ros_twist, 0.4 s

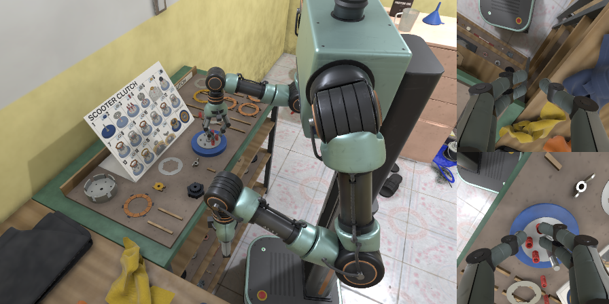R 385 -232 98, 1 13 -99, 94 34 5, 16, tips 0 -17 145, 12 16 146, -12 16 147. L 288 277 159, 0 -1 -100, -17 98 -1, 17, tips 0 18 146, 12 -16 147, -12 -16 147. Base. Camera 227 693 940, 8 -70 -71, -99 -11 -1

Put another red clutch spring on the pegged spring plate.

right_twist: {linear: {x: -0.034, y: -0.069, z: 0.023}, angular: {x: -0.09, y: -0.04, z: 0.00}}
right_gripper: {position: 0.004}
right_thumb: {thumb_x: 0.000, thumb_y: 0.013, thumb_z: -0.003}
right_index: {index_x: 0.000, index_y: -0.010, index_z: -0.003}
right_middle: {middle_x: 0.000, middle_y: -0.008, middle_z: -0.003}
left_twist: {linear: {x: 0.000, y: 0.000, z: 0.000}, angular: {x: 0.00, y: 0.00, z: 0.00}}
left_gripper: {position: 0.017}
left_thumb: {thumb_x: 0.000, thumb_y: 0.000, thumb_z: 0.000}
left_index: {index_x: 0.000, index_y: 0.000, index_z: 0.000}
left_middle: {middle_x: 0.000, middle_y: 0.000, middle_z: 0.000}
cmd_vel: {linear: {x: 0.000, y: 0.000}, angular: {z: 0.000}}
